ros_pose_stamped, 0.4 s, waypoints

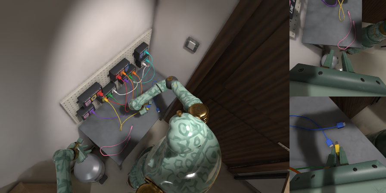R 362 -249 854, -24 -44 -87, -87 49 0, 12. L 468 246 992, -9 -49 -86, -98 18 0, 26. Base. Camera 170 260 2103, 19 -42 -89, -80 -58 11
right_pose: {position: {x: 0.3620, y: -0.2495, z: 0.8538}, orientation: {x: 0.489, y: -0.833, z: 0.131, w: 0.222}}
right_gripper: {position: 0.0118}
left_pose: {position: {x: 0.4682, y: 0.2459, z: 0.9919}, orientation: {x: 0.618, y: -0.741, z: 0.165, w: 0.201}}
left_gripper: {position: 0.0258}
base: {forward: 0.0000, left: 0.0000, turn_left: 0.000}

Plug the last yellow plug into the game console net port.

right_pose: {position: {x: 0.3442, y: -0.2475, z: 0.8602}, orientation: {x: 0.489, y: -0.833, z: 0.131, w: 0.222}}
right_gripper: {position: 0.0000}
left_pose: {position: {x: 0.4680, y: 0.2458, z: 0.9919}, orientation: {x: 0.618, y: -0.741, z: 0.165, w: 0.201}}
